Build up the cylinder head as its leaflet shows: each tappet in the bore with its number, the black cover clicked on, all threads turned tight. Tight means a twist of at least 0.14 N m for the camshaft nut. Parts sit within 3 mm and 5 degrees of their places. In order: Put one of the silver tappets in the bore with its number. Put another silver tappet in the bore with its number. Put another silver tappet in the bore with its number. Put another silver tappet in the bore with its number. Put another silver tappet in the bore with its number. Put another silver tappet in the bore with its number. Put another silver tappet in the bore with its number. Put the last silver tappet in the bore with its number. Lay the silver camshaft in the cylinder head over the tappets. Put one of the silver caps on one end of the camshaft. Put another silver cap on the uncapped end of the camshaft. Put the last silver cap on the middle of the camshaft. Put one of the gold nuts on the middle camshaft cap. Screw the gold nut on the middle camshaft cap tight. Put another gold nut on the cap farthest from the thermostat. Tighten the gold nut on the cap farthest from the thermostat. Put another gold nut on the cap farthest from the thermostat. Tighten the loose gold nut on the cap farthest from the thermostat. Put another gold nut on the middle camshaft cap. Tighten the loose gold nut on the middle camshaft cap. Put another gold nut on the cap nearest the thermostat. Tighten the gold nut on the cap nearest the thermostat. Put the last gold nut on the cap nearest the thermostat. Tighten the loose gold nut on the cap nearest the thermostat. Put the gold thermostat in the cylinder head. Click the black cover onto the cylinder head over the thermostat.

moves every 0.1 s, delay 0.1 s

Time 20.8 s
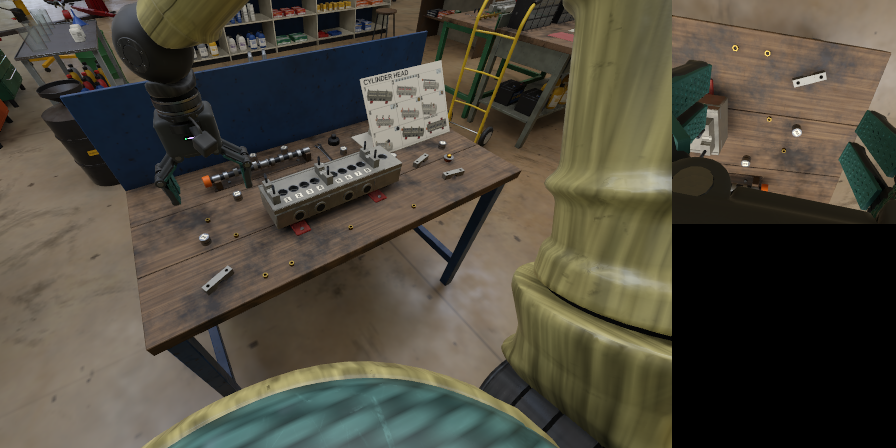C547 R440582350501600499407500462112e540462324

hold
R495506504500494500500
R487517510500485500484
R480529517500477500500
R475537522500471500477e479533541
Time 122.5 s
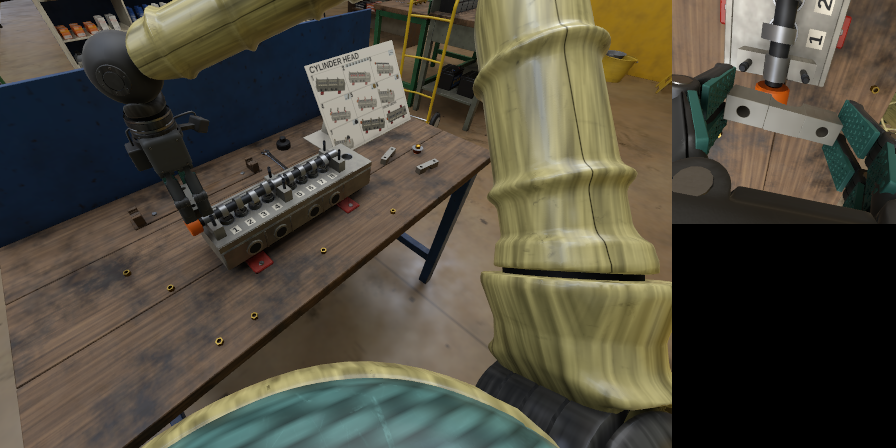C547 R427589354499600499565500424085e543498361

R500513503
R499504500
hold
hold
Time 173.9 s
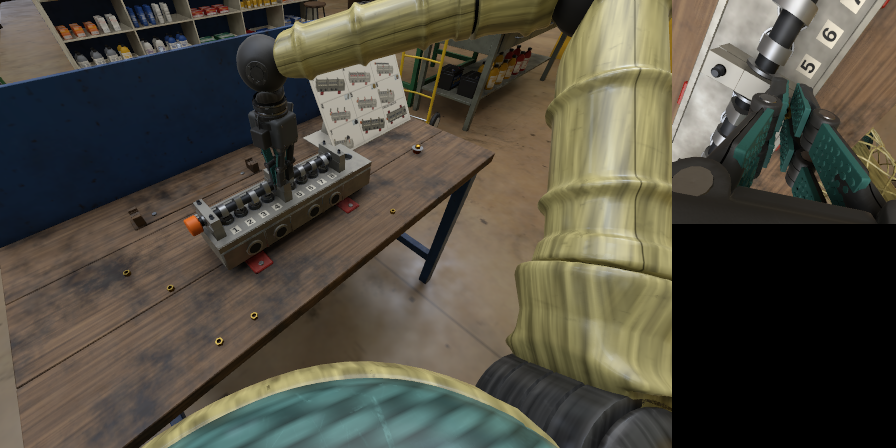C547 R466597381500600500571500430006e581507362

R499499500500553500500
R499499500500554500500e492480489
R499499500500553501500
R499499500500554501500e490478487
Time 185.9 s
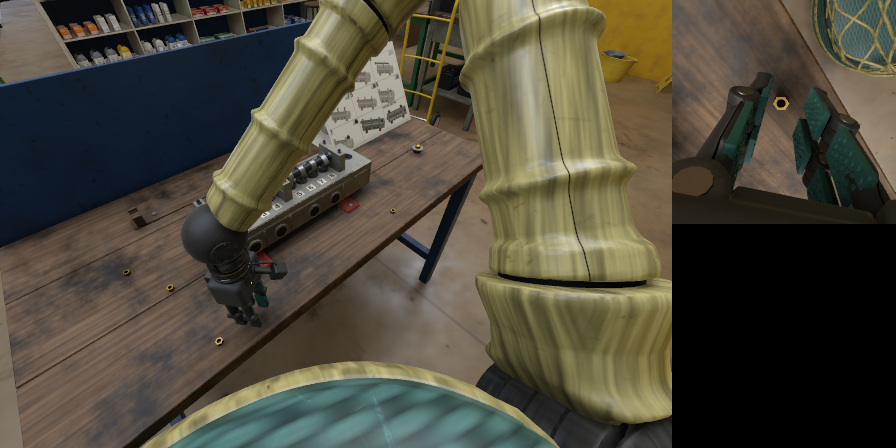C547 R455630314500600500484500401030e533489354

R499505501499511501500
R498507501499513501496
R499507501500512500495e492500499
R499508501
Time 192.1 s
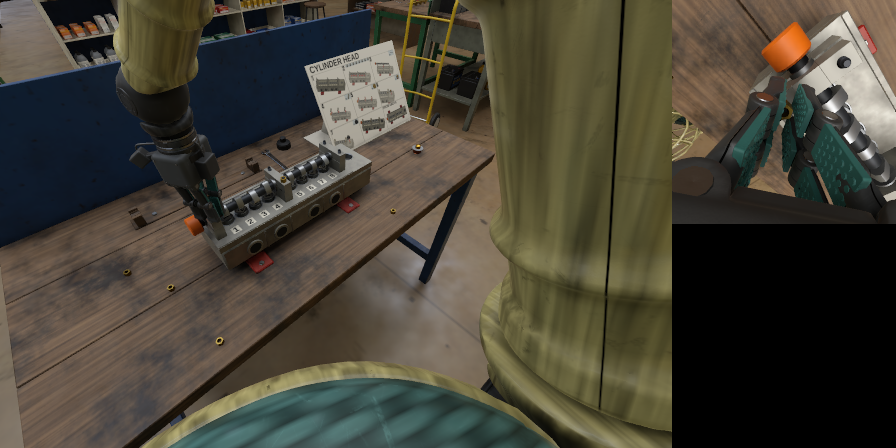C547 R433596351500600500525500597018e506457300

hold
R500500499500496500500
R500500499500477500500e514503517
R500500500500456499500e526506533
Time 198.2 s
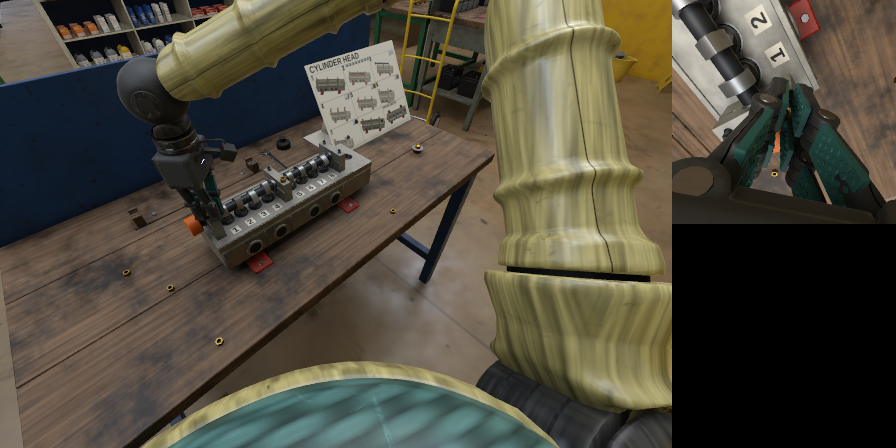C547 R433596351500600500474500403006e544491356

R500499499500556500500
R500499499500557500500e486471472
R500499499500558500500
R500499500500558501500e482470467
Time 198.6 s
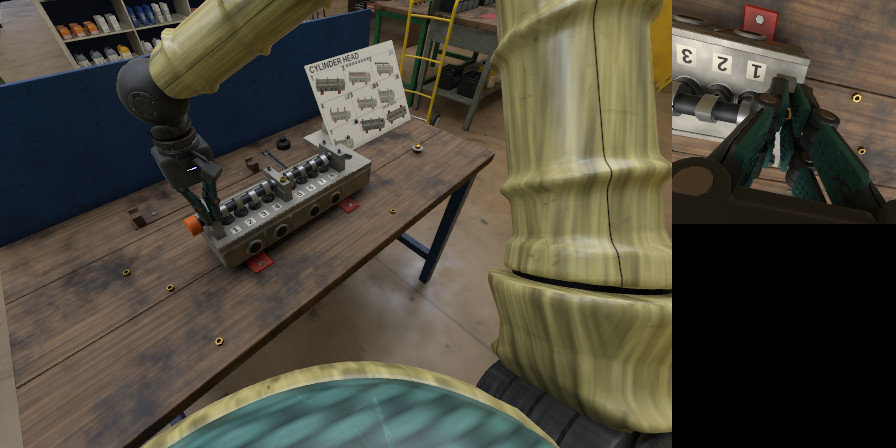C547 R433597351500600500415500447006e540482348

R500499499500557501500
R500499500500558500500e477472462
R500499499500558500500
R500499499500558500500e473476458
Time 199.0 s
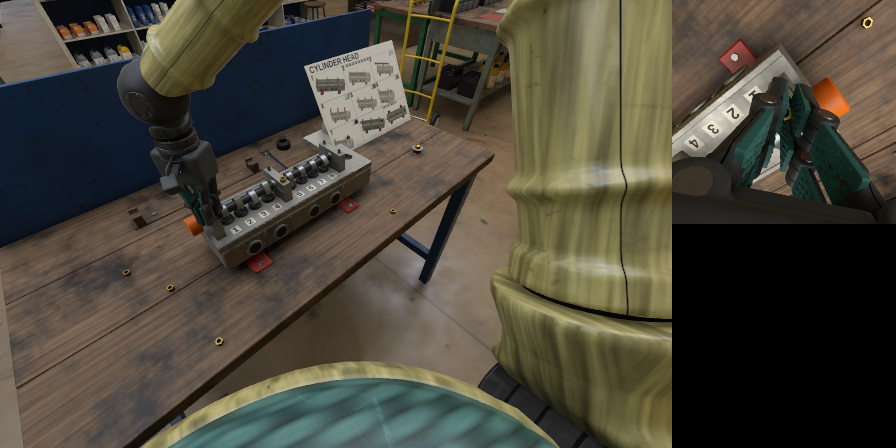C547 R433597351500600500405500531006e530469333

R500498499500558500500
R500498500500558500500e470482457
R501498499500558500500
R501498500500553500500e470488459
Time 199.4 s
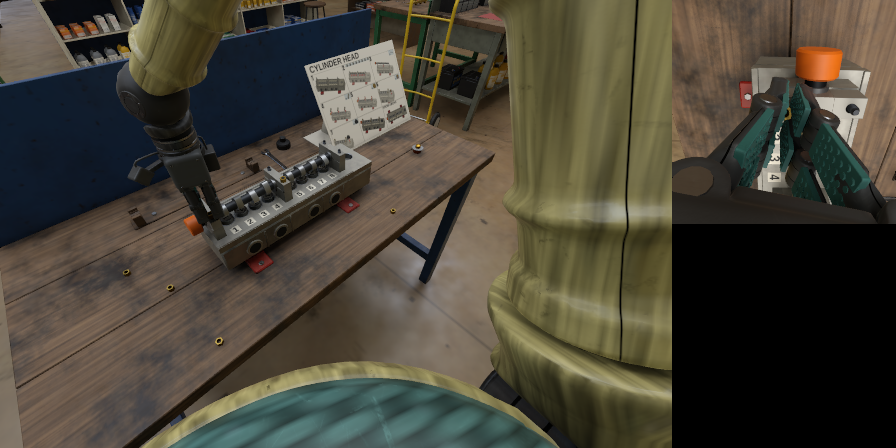C547 R433597351500600500464500593006e518460315

R501498500500539500500
R501498500501524500518
R501498500501511500500
hold
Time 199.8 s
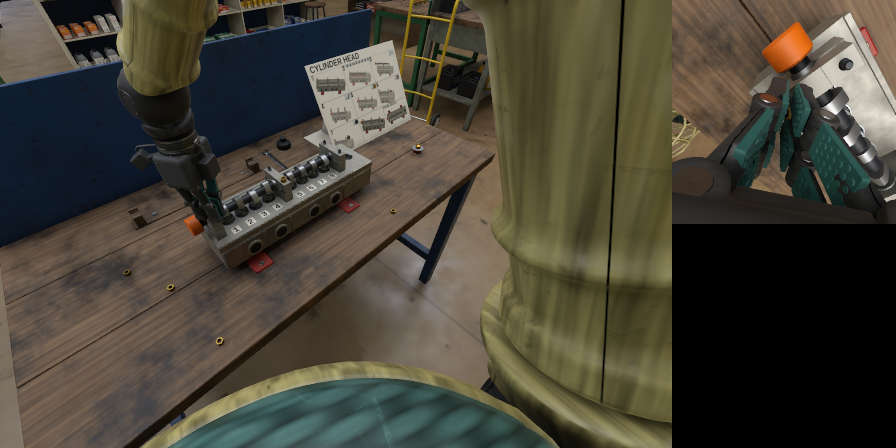C547 R433597351500600500524500597009e507457301

hold
R499500500500494500500e506501508
R499500499500474500500
R500500499500454499500e527508535
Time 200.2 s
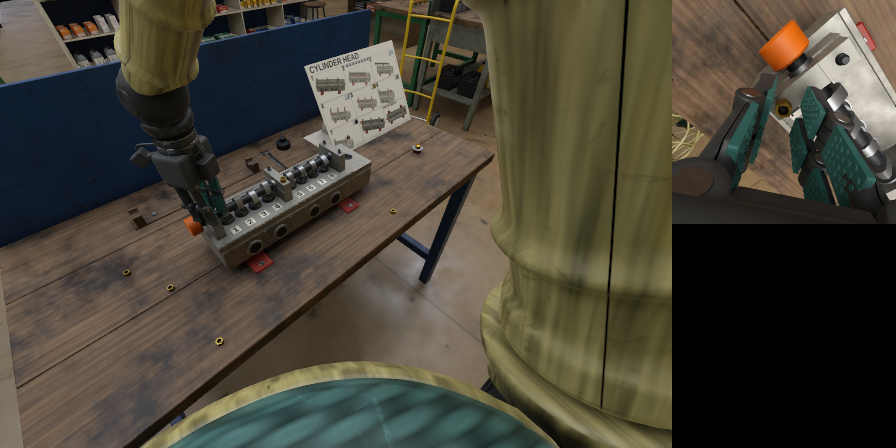C547 R433596351500600501524499597024e508457301

R501501500500445499500
R500501501500445500500e532514543
R499500500500445500500
R499500500500445500500e529520542
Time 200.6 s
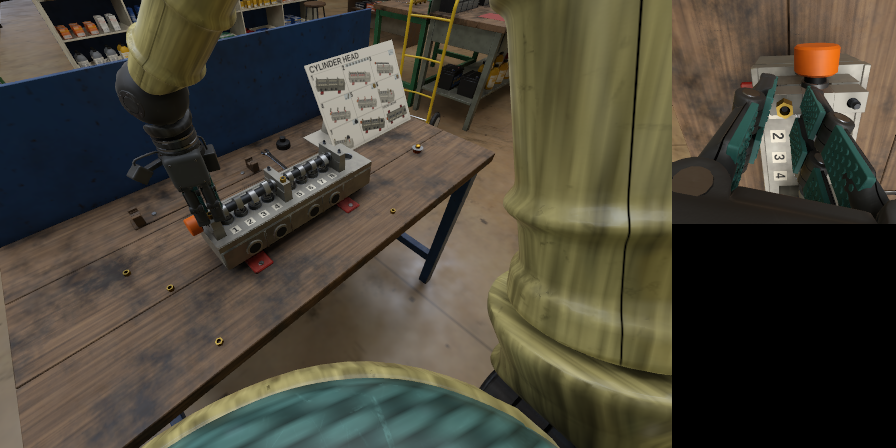C547 R433597351500600501451500587024e520461317

R500500500500445499500e528523541
R500500500500445499500
R500500499500445500500e524527537
R500501499500446500500e523529536
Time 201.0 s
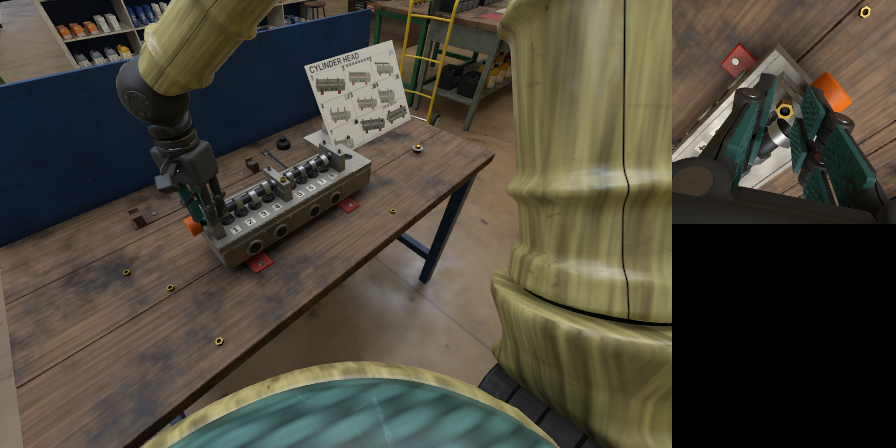C547 R433596351500600500402500520024e532471334

R500501500500445500500e519530534
R500500500500445499500e516529531
R500500499501445499500
R499501499500445500500e513529526
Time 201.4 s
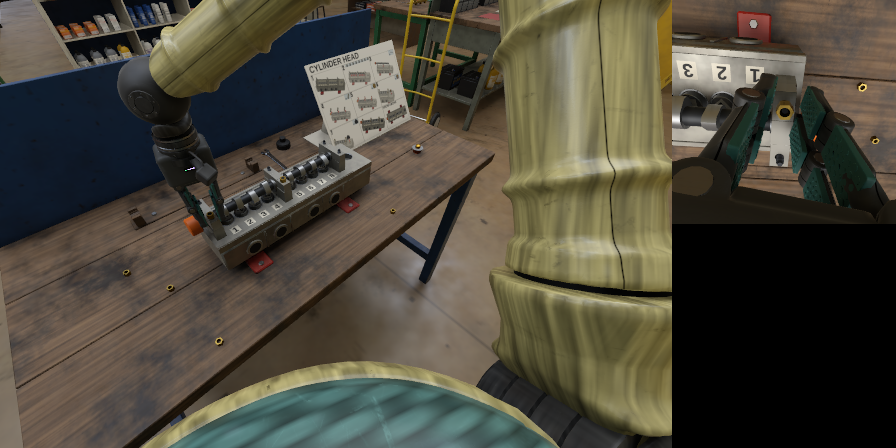C547 R433596351500600500426500433024e542486352

R499500500500445500500e512531526
R500501501500445500500
R500501500501446499500e508527519
R500500499501445499500
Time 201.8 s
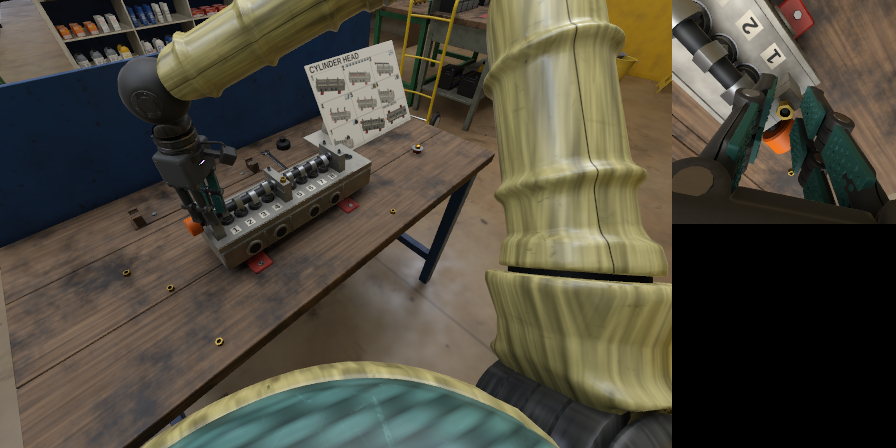C547 R433597351500600499500499400024e547499362

R500500499500446499500e506525516
R500500500500447500500
R500501500500448500500e504523514
R500500499500448499500e503523513
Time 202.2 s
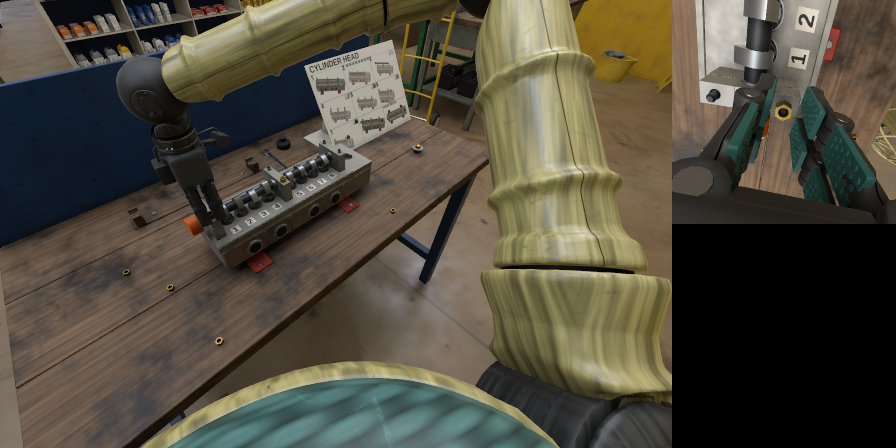C547 R433596351500600500566500425024e548506367

R499500500501448499500
R499500500500448500500e502521510
R500500499500447500500e503523511
R500501500500447500500
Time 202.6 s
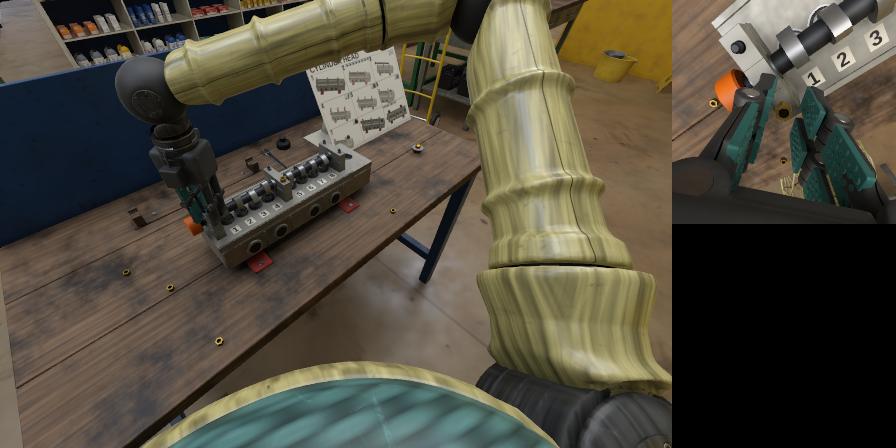C547 R433596351500600500600500494024e550515372

R500501500501447499500e502519509
R500500499501448499500
R500500500500448500500e501518507
R500500500500447500500e501519507
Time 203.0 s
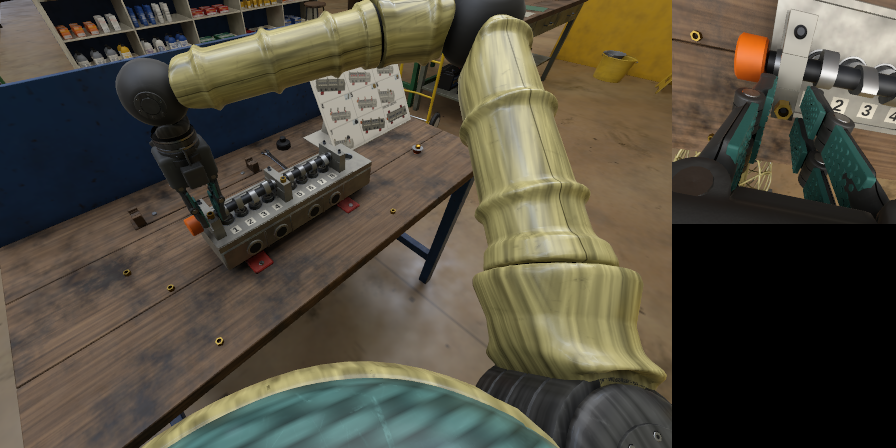C547 R433596351501600501574499568024e550524375

R500500500500459499500
R499500499500481499500
R499500498500495500500
hold
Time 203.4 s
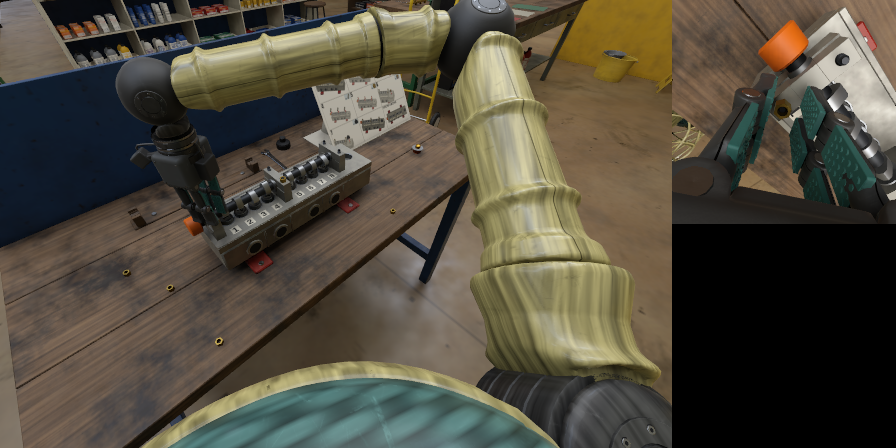C547 R433596351501600500525500597024e550529377

hold
hold
R499500500500500500476
hold
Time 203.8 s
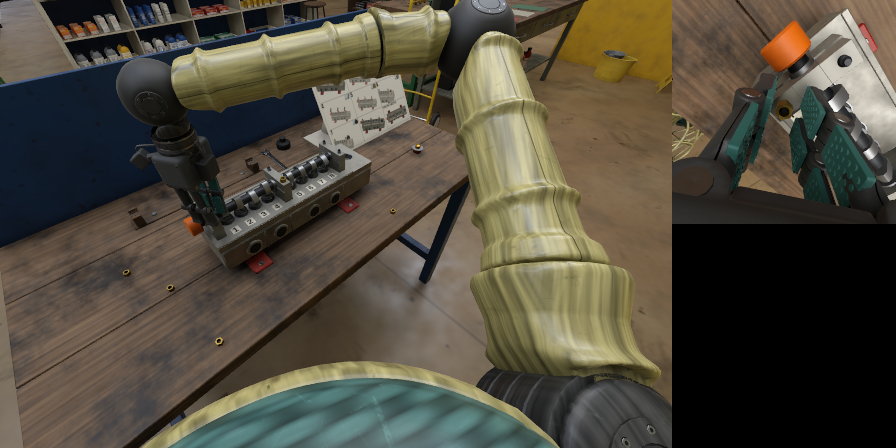C547 R433596351500600500524500597024e550529377

R500500500
hold
R500499500500504500500
R500499500500523500500e500495498
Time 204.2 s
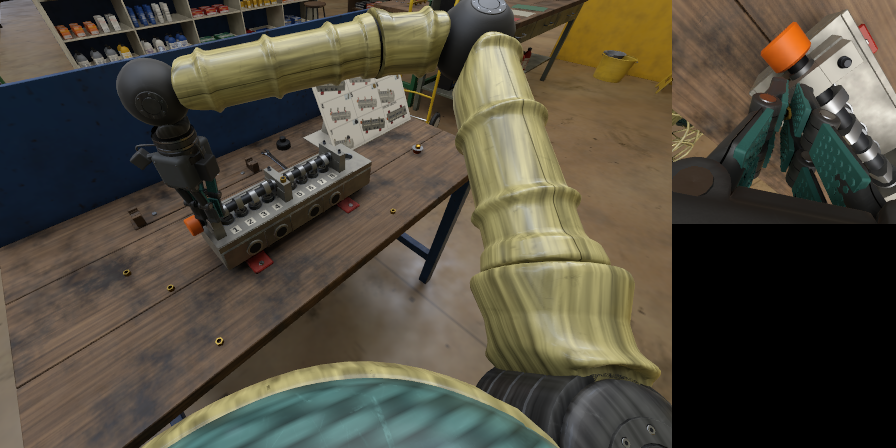C547 R433597351500600500525500597006e550529377

R500499500500543500500
R500499500500551500500e500484494
R500499500500553500500
R500499500500553501500e500482493
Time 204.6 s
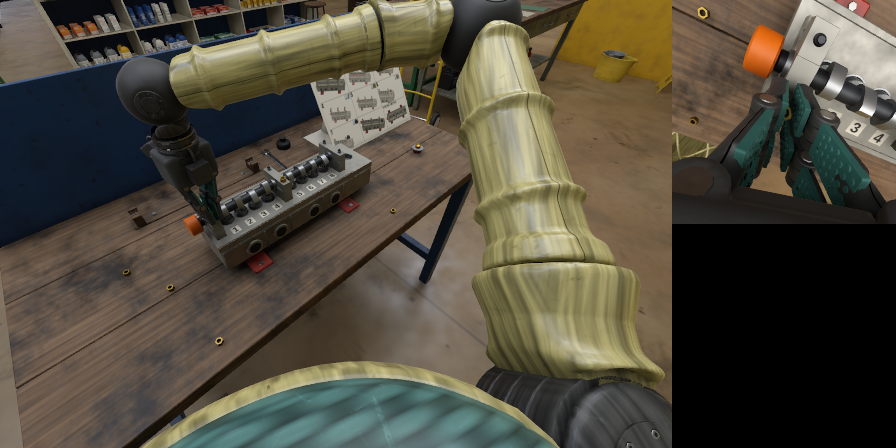C547 R433596351500600500570500571006e550525376

R500499500501553500500
R500499500500552500500e499481491
R500499500500552500500
R500499500500552500500e498480490
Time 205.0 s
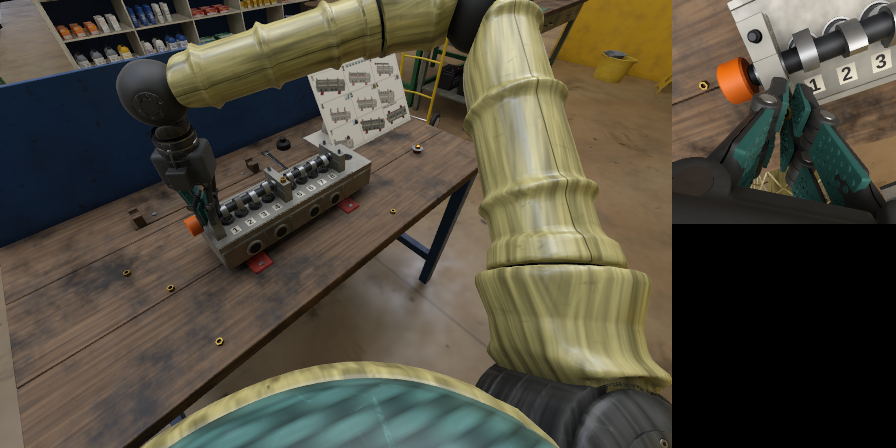C547 R433597351500600500600500499006e550517372

R500499500500553500500
R500499500500553501500e498479489
R500499500500552501500
R500499500500553500500e496477486
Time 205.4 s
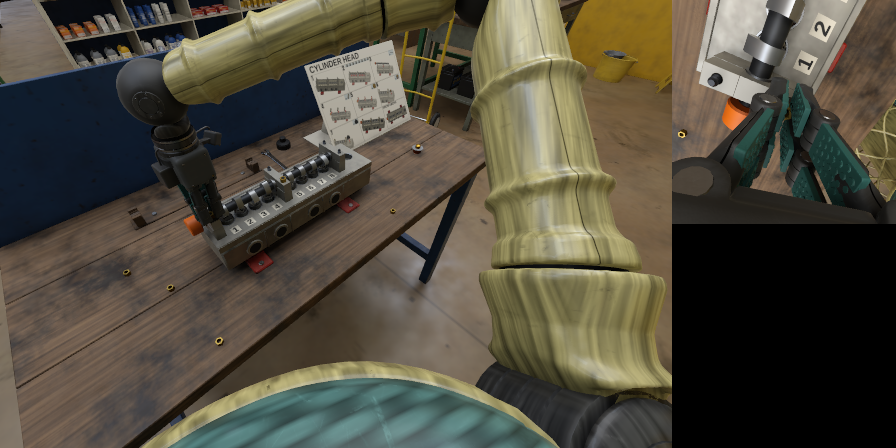C547 R433597351500600500562500421006e548505366

R500499500500554500500
R500499500500555500500e494475483
R500499500500555500500
R500499500500555501500e492473480
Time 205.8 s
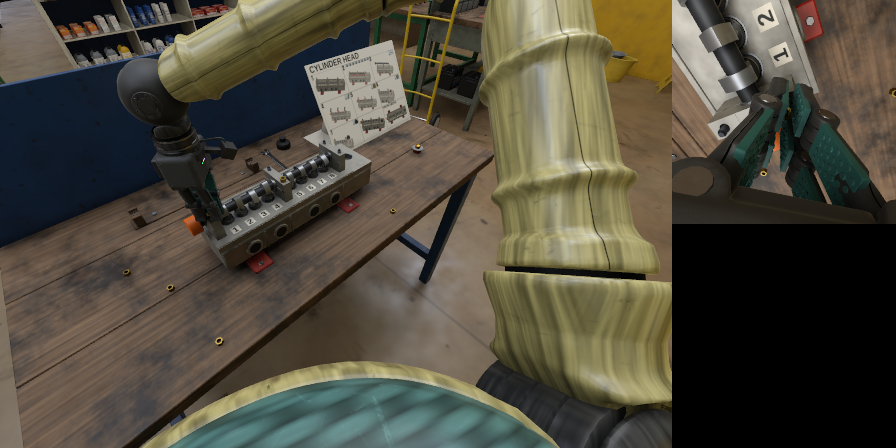C547 R433597351500600500495500400006e546497361

R500499500500556501500
R500499500500557500500e489471475
R500499500500558500500
R500499500500558500500e484470469
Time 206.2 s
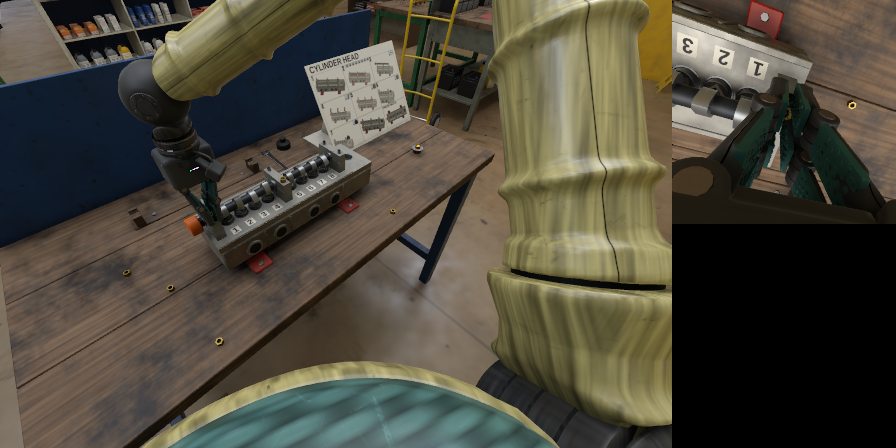C547 R433597351500600500415500447006e539481348

R500499500500558500500
R501499500500558501500e480471464
R501499500500558500500
R501499500500557500500e475474460
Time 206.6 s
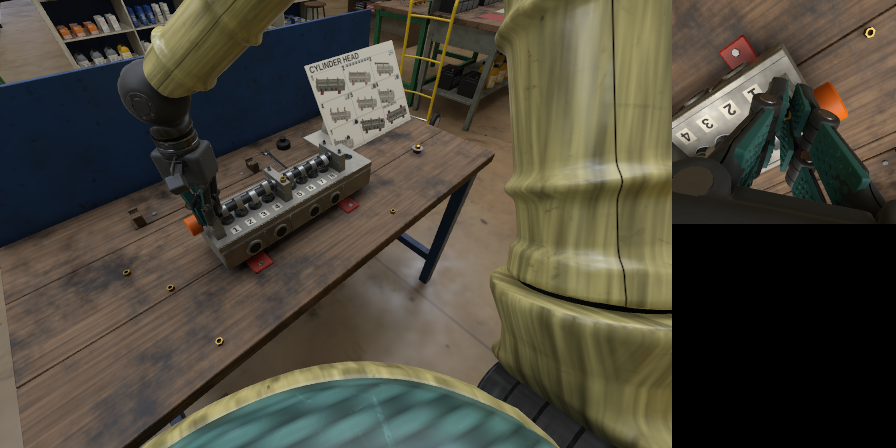C547 R433597351500600500402500522006e533472337

R501498500500557500500
R501498500500558500500e471479457
R501498500500558500500
R501498500500557500500e467485456
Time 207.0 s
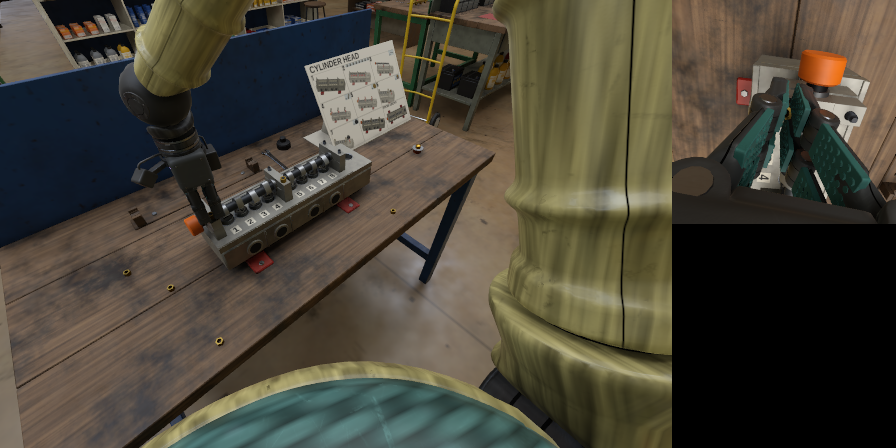C547 R433597351499600500464500593006e518460315

R501498500500547500500
R501498500501532499518
R501498500501517499500
Re493499490
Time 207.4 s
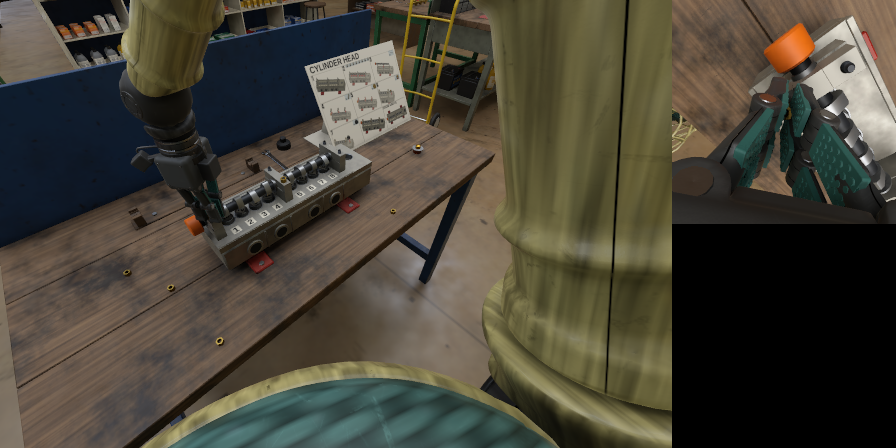C547 R433597351500600500522500598011e509458304

hold
hold
R500500499500485500500
R500500499500463500500
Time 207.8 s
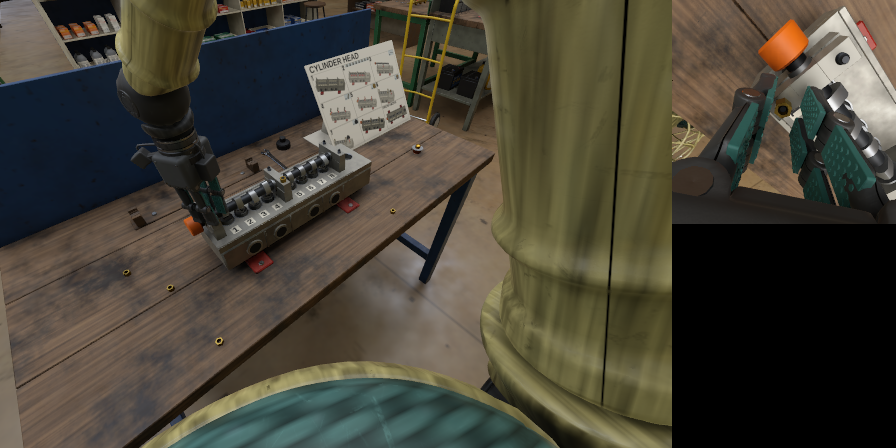C547 R433597351500600501527499596024e507457301

R500500500500449500500e530509539
R500500501500445500500
R500501501500445499500e531517543
R499500500500445499500
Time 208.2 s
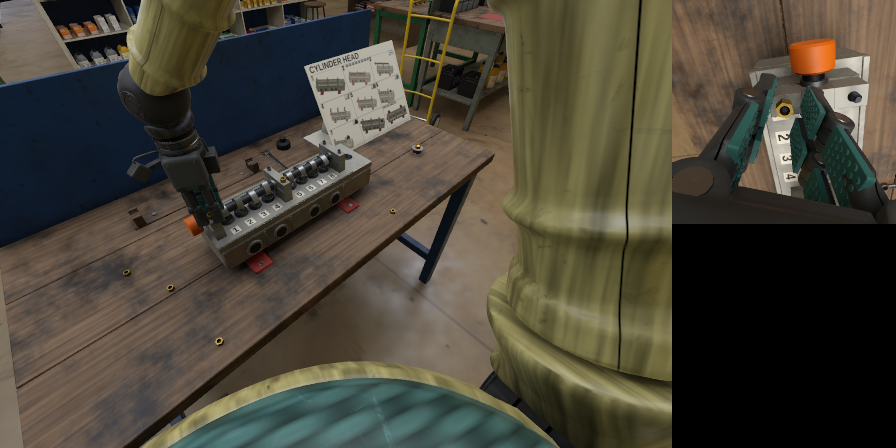C547 R433597351499600500460500592024e518460315

R499500500500445500500e529522542
R500500500500445500500
R500501499500445500500e524526539
R500501499500445499500e523528537
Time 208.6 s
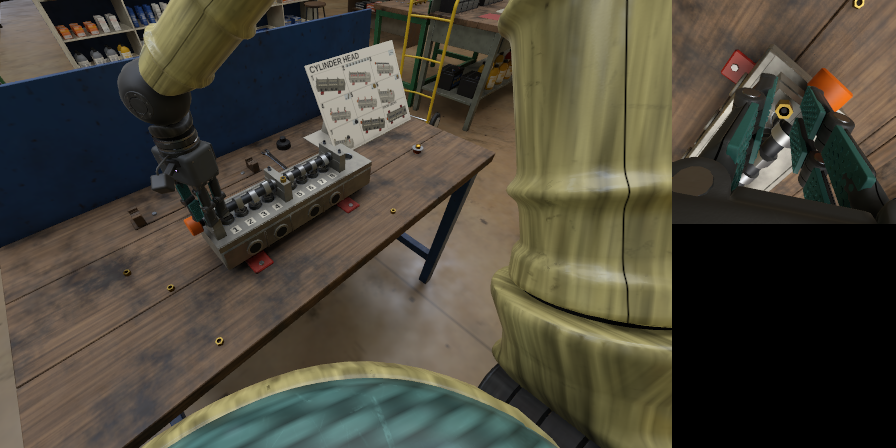C547 R433597351500600500402500521024e533472337

R500501500500445499500e520529534
R500500500500445500500e518529532
R499500499500445500500e516529529
R499500499501445500500e513529527
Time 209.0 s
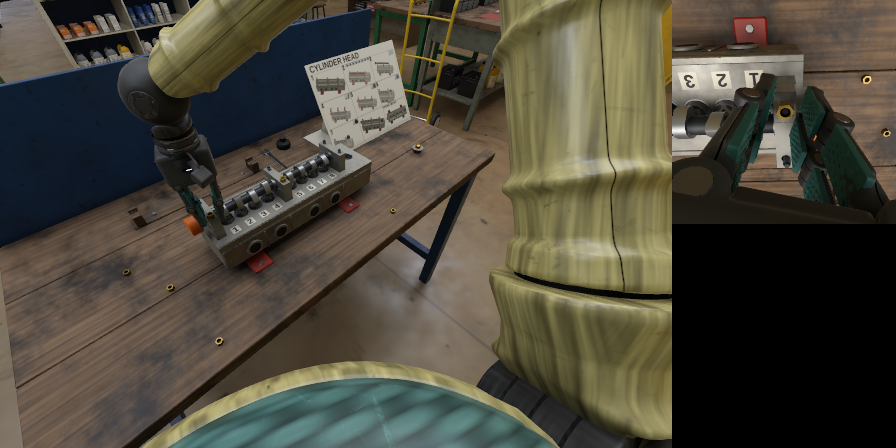C547 R433597351500600500419500441024e542485351

R500501500501445500500
R500501500500445499500e510527522
R500501499500445499500e508529521
R499500500500445499500e508528520
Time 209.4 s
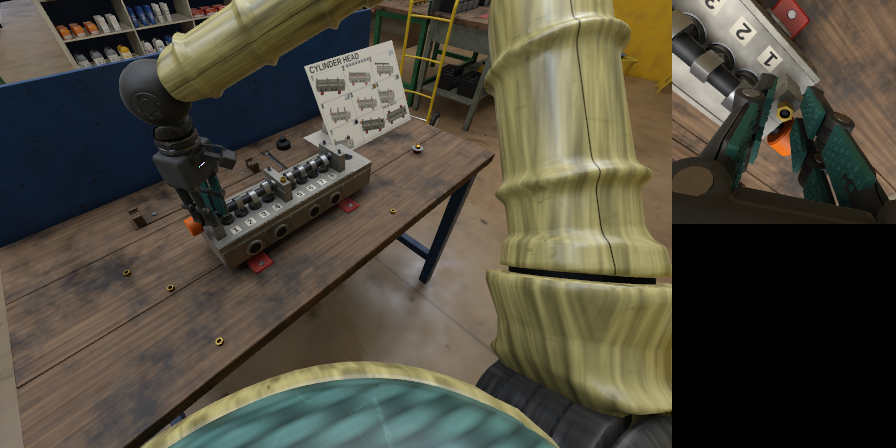C547 R433597351500600500479500402024e545494359

R500500500500446500500
R500500499500447500500e506524515
R500500499501447500500
R499501500501447499500e503523513
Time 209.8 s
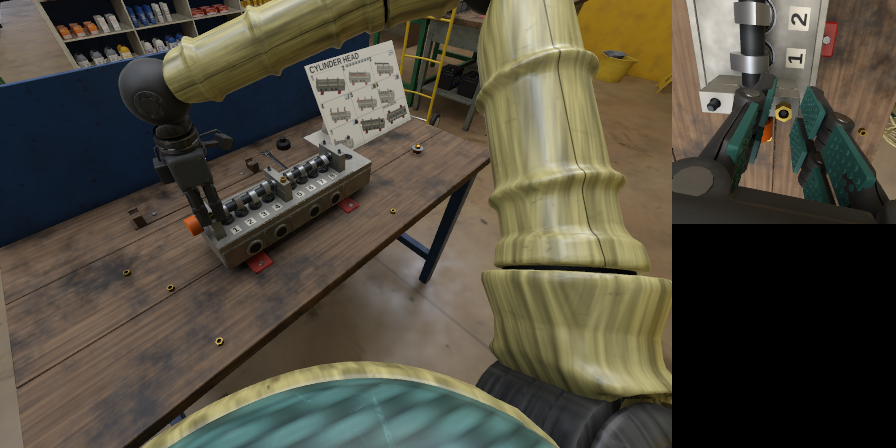C547 R433597351500600500558500418024e548505366

R499500500500447499500
R500500500500448499500e503522511
R500500499500448500500
R500501499500447500500e502521510
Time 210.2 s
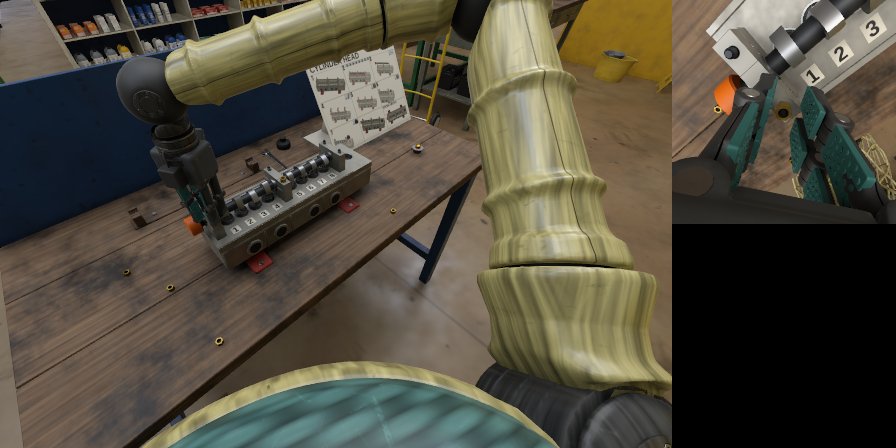C547 R433596351500600500600500494024e550517372

R499500500501447500500
R500501500501448499500e501519508
R500500499500447499500
R500500500500448499500e500518507
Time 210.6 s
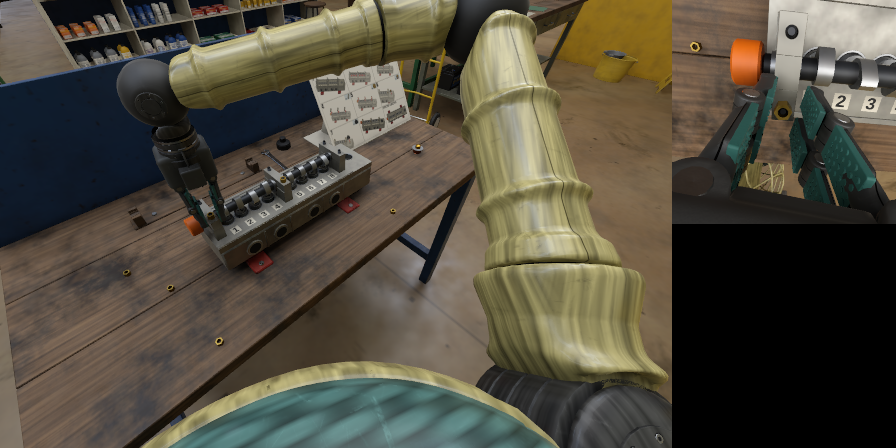C547 R433597351500600501580499560024e550523375

R500500500500451500500
R500501499500470500500
R500500499500489500500
Re499504501
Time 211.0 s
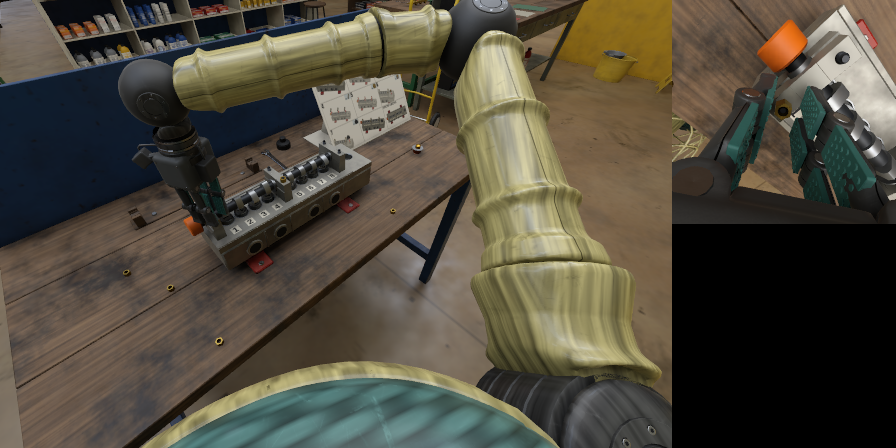C547 R433597351500600500527500596024e551529377

R499500500
hold
R500500500500501500476
hold
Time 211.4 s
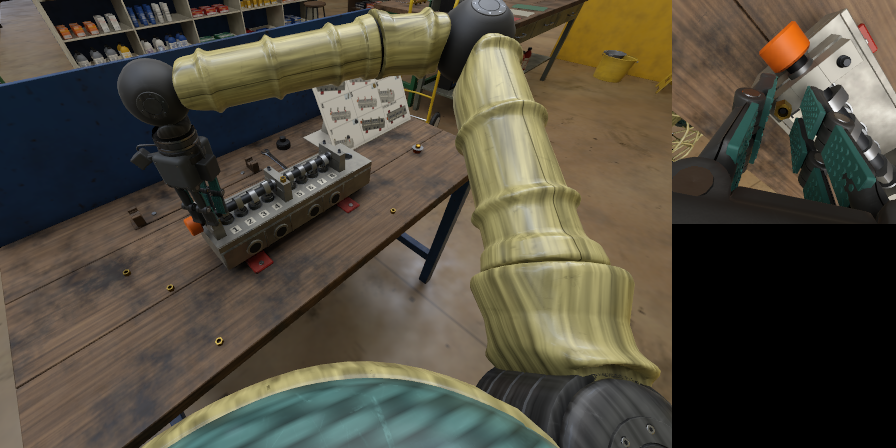C547 R433597351500600500525500597024e551530378

hold
hold
R500499500500503500500
R500499500500522500500
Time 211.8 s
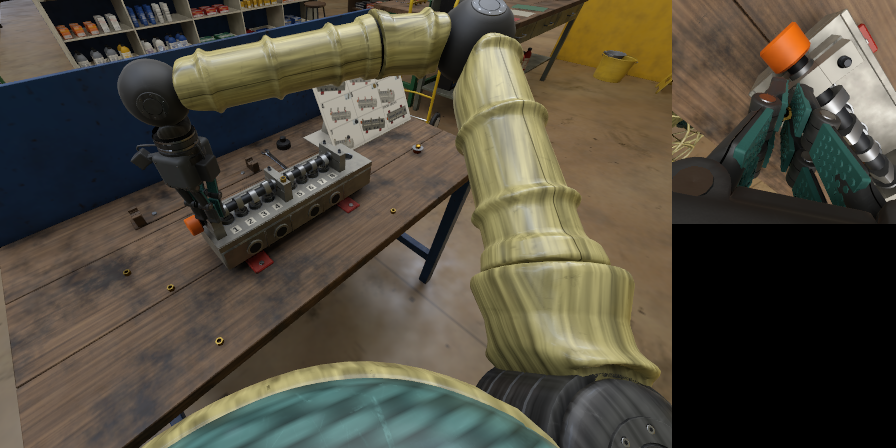C547 R433597351500600500525500597007e551530378

R500499500500542500500e499486495
R500499500500552500500
R501499500500553500500e499483493
R501499500500553500500
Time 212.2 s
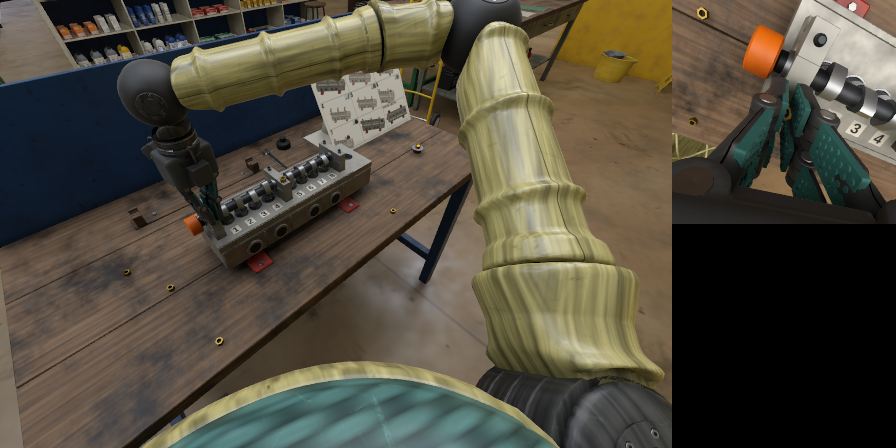C547 R433597351500600500577500564006e550523375

R501499500500553500500e499481492
R501499500500553500500
R500499500500553500500e499480491
R500499500500553501500
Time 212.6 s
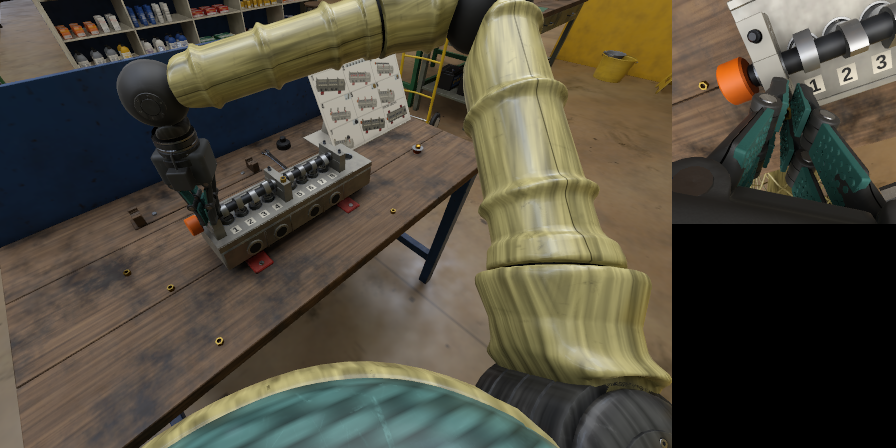C547 R433597351500600500599500489006e549514371

R500499500500552501500e498479489
R501499500500552500500
R501499500500553500500e497478487
R500499500500553500500
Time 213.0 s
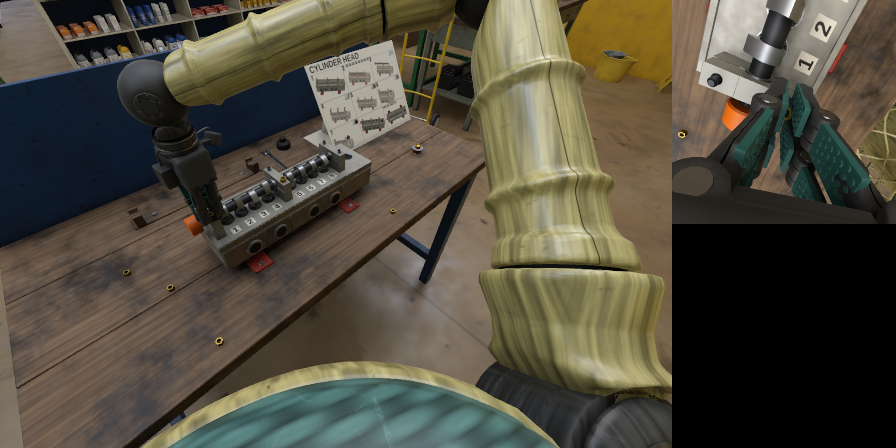C547 R433597351500600500569500428006e548507367

R500499500500553500500e495476485
R500499500500555501500
R500499500500555501500e494474481
R501499500500555500500
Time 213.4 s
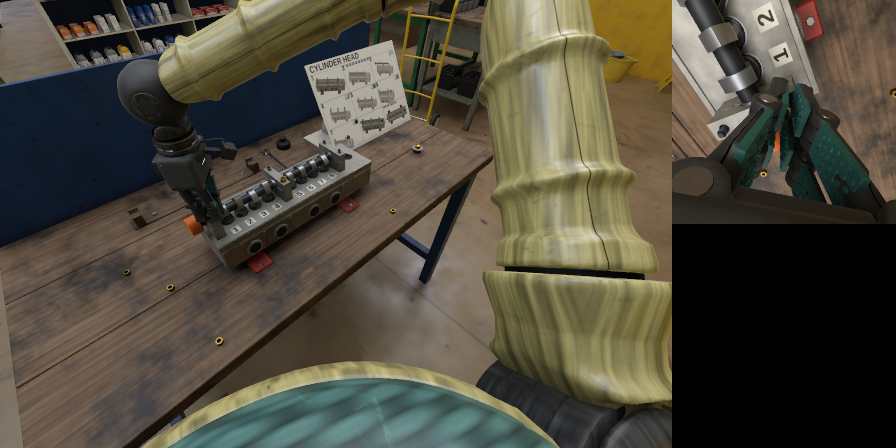C547 R433597351500600500484500401006e545494359

R500499500500556501500e491472478
R500499500500557500500
R500499500500558500500e486470472
R500499500500558500500
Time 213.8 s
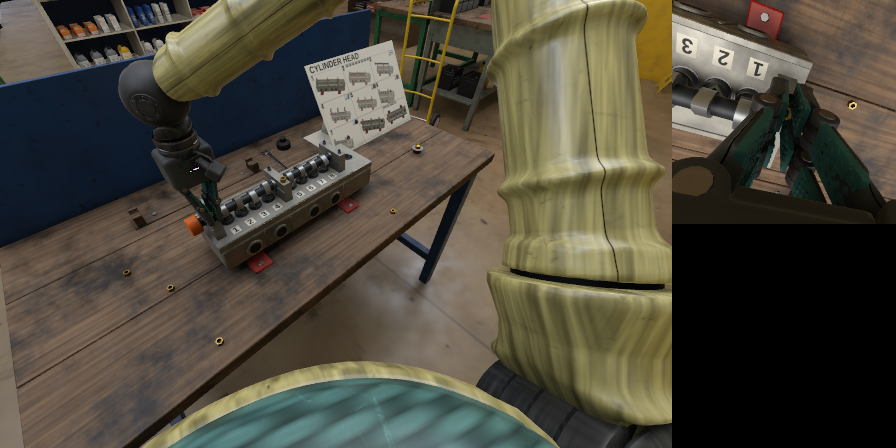C547 R433597351500600500421500438006e541485351

R500499500500558501500e482469466
R500499500500558500500
R500498500500558500500e477472461
R500498500500557500500
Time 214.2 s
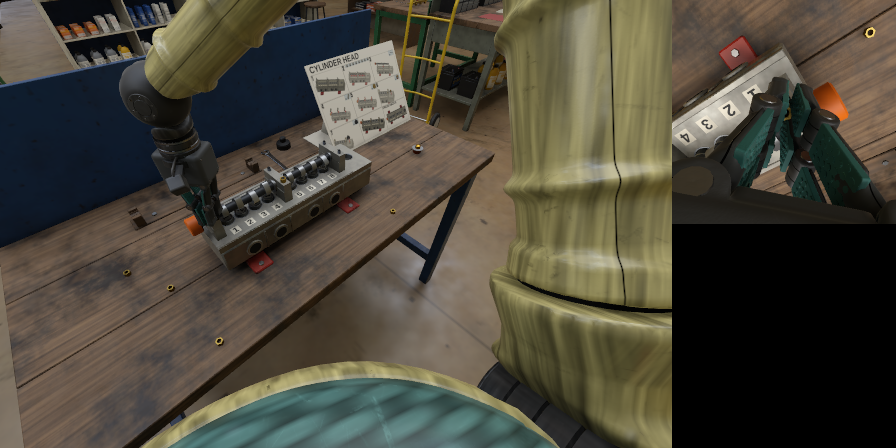C547 R433598351500600499405500532006e530470333

R500498500500558500500e472476458
R500498500500558500500
R500498500500558500500e469482456
R500498500500557500500
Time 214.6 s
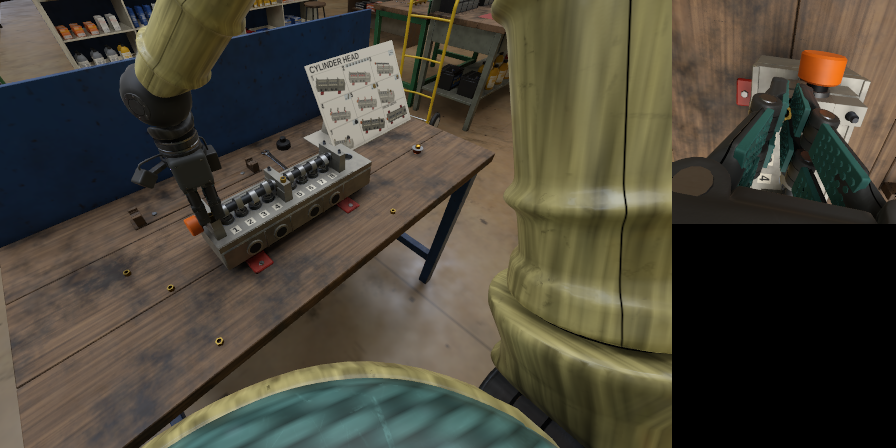C547 R433598351499600499455500589006e521462319

R501498500501547500500e472490463
R501498500501531499518e478493471
R501498500500516499500
Re491498488
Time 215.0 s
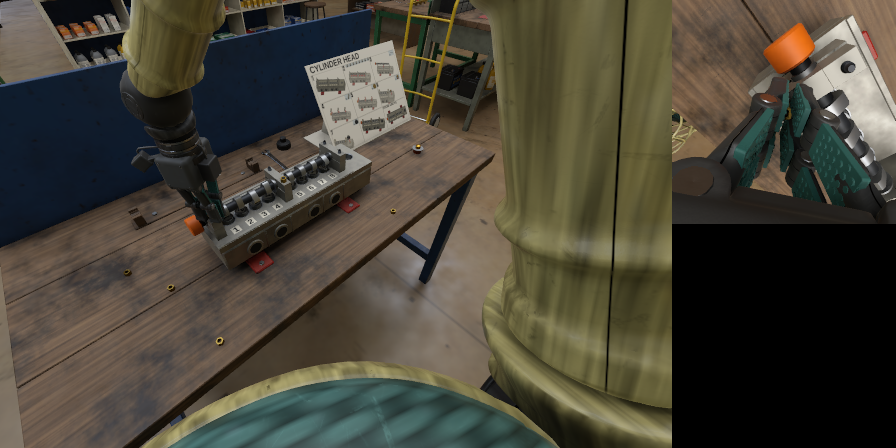C547 R433598351500600500522500598010e509458304

R500500500501501500500
hold
R500500500500484500500
R500500500500461499500e524506531
